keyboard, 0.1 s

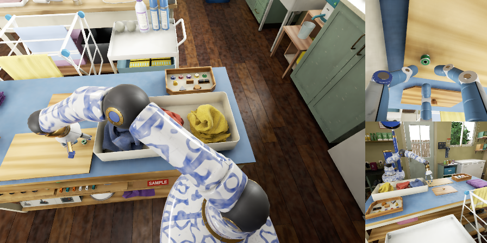R -439 683 361, -13 94 31, -97 -18 14, 34, tips 0 -25 147, 22 13 146, -22 13 146. Base. Camera 737, 0 84 54, 100 0 0

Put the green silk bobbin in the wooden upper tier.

> d1 f8
